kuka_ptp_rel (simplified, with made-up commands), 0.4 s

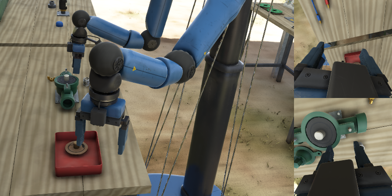R joints 13 3 111 0 -108 2, 452 -300 116, 9 -2 -100, -26 -97 0, 54. L joints 24 47 69 0 -114 28, 628 458 269, 3 1 -100, 78 -62 1, 94. Torso joints 803. Camera 910 1146 810, -44 -76 -48, -89 45 9

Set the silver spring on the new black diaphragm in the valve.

R: PTP_REL {A1 8.80, A2 -10.62, A3 1.85, A4 1.32, A5 13.79, A6 -8.64}
L: PTP_REL {A1 -0.02, A2 0.13, A3 -0.37, A4 -0.01, A5 0.20, A6 0.01}
